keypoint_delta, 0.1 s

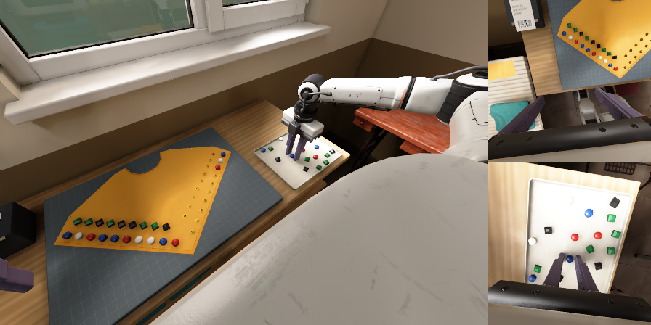R 183 506 478, 0 100 0, 60 0 -80, 28. L -346 283 -2, 0 100 0, 80 0 60, 128. Base. Camera 1324, 0 76 65, 100 0 0

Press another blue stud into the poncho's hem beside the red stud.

R500500500517499478483499522 B500500500
